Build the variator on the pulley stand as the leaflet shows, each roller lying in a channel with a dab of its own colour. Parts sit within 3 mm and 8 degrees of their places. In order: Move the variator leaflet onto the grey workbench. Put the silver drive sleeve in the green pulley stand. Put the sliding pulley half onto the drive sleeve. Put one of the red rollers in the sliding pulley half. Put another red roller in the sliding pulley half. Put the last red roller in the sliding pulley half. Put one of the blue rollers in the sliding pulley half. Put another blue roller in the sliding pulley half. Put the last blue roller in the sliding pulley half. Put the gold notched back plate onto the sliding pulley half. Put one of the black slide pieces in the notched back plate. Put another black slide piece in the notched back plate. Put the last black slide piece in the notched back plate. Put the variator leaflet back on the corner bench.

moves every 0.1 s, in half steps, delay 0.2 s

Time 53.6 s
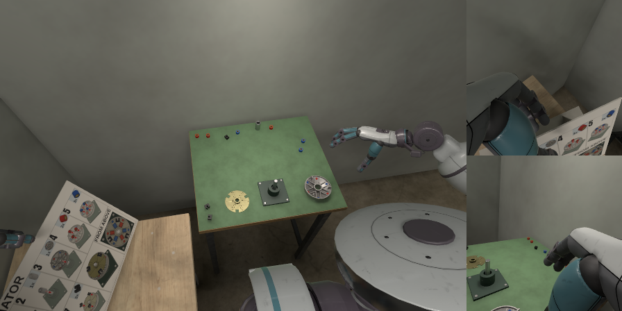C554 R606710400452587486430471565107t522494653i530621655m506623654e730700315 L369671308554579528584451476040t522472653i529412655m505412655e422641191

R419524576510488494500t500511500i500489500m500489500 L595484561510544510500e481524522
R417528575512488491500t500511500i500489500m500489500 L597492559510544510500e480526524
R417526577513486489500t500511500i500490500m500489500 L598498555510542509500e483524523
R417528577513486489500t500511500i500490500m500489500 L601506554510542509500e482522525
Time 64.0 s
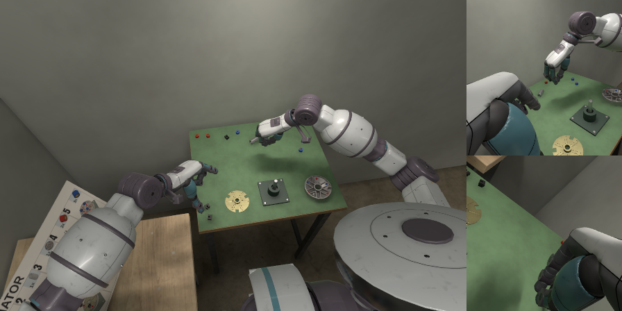C554 R538728429500598521400499507000t521551653i530565654m506563654e661711376 L479700359544590498472512405078t521508653i522373654m508446593e402659232

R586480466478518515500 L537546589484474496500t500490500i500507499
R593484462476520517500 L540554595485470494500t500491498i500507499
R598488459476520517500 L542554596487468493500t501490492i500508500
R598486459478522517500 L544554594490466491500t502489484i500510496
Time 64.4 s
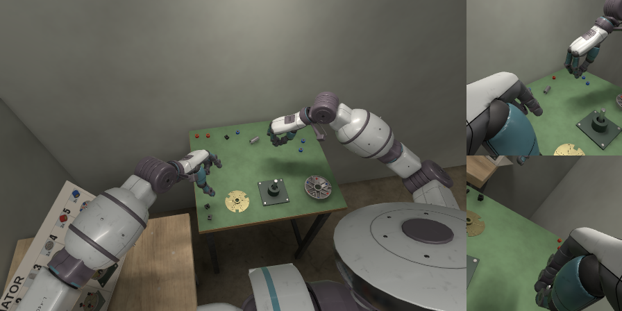C554 R550722423495599511402493517000t521551653i530565654m506563654e672712371 L485705373546588495485502401057t522493653i522387655m508446593e399663251

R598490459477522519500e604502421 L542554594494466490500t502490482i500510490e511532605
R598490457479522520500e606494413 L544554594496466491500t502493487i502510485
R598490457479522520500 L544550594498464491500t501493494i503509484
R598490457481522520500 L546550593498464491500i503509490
